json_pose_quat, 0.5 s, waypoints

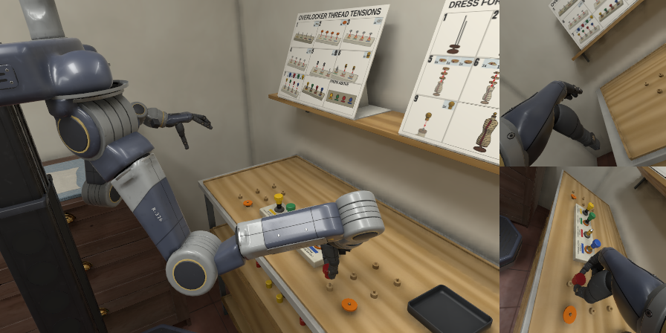R 462 -363 75, 0 1 -100, 40 92 1, 12, tips 15 27 124, 15 65 125, 6 45 63, -10 43 56, -22 42 51. L 399 350 202, 50 0 -87, -87 0 -50, 96, tips 15 12 123, 21 -106 124, 4 -106 125, -13 -107 122, -28 -104 102. Base. Camera 93 -819 589, 36 84 -41, 90 -43 -8
{"right": {"position": [0.462, -0.363, 0.075], "rotation": [0.000, 0.202, 0.979, 0.004], "gripper": 0.012, "thumb": [0.015, 0.027, 0.124], "index": [0.015, 0.065, 0.125], "middle": [0.006, 0.045, 0.063], "ring": [-0.010, 0.043, 0.056], "little": [-0.022, 0.042, 0.051]}, "left": {"position": [0.399, 0.350, 0.202], "rotation": [0.181, -0.682, 0.685, -0.184], "gripper": 0.096, "thumb": [0.015, 0.012, 0.123], "index": [0.021, -0.106, 0.124], "middle": [0.004, -0.106, 0.125], "ring": [-0.013, -0.107, 0.122], "little": [-0.028, -0.104, 0.102]}, "base": [0.000, 0.000, 0.000]}

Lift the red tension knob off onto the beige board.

{"right": {"position": [0.462, -0.364, 0.073], "rotation": [0.000, 0.203, 0.979, 0.002], "gripper": 0.000, "thumb": [0.017, 0.044, 0.120], "index": [0.018, 0.047, 0.120], "little": [-0.021, 0.041, 0.052]}, "left": {"position": [0.399, 0.351, 0.201]}}
